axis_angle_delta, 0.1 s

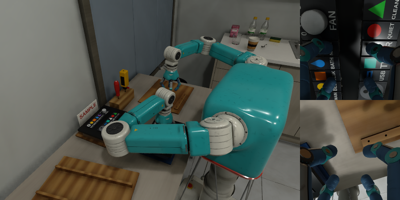R 420 -95 169, 1 -1 -100, -83 -55 0, 50, tips 0 -32 123, 32 0 123, 0 32 123, -32 0 123. L 313 139 76, 0 0 -100, -55 -83 0, 61, tips 0 36 123, 39 0 123, 0 -38 123, -38 0 123. Base. Camera -24 719 757, 47 -66 -59, -81 -58 0

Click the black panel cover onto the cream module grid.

right position: 0.0 0.0 0.0; gripper: 5.0; thumb: 0.0 0.0 0.0; index: 0.0 0.0 0.0; middle: 0.0 -0.1 0.0; ring: 0.1 0.0 0.0
left position: 0.0 0.0 0.9; rotation: -0.01 0.01 1.00 2.6; gripper: 10.4; thumb: 0.0 2.3 0.0; index: 2.2 0.0 0.0; middle: 0.0 -2.4 0.0; ring: -2.4 0.0 0.0
base: 0.0 0.0 0.0
